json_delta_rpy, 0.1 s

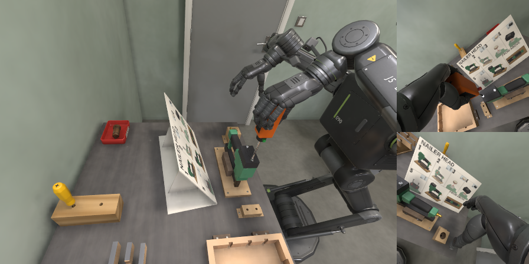R 452 -124 318, 0 0 -100, 99 10 0, 96, tips 15 -12 123, 21 105 125, 4 107 126, -13 107 122, -28 104 102. L 465 142 393, -1 0 -100, -99 -14 0, 36, tips 12 -22 124, 21 -72 126, 4 -73 126, -12 -65 122, -28 -68 109. Base. Camera 678 519 675, -5 -74 -67, -100 -1 8

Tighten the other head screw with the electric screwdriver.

{"right": {"position": {"x": -1.2, "y": -0.6, "z": 0.4}}, "left": {"position": {"x": -0.7, "y": -8.7, "z": 0.5}, "rotation": {"roll": 0.1, "pitch": 0.1, "yaw": -3.9}, "grip": 0.21}}
